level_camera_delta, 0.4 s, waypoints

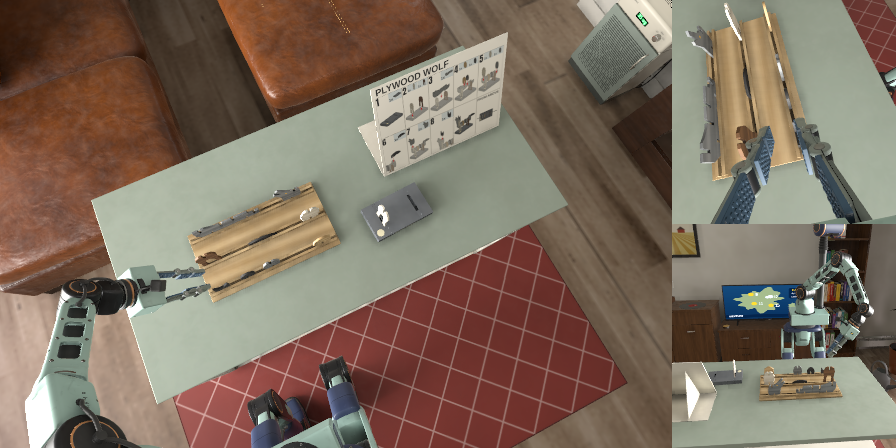R -350 994 122, 51 82 24, 43 0 -90, 30. Base. Camera 1153, 0 96 26, 100 0 0

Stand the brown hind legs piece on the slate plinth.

R473509552501500501500 B500500500
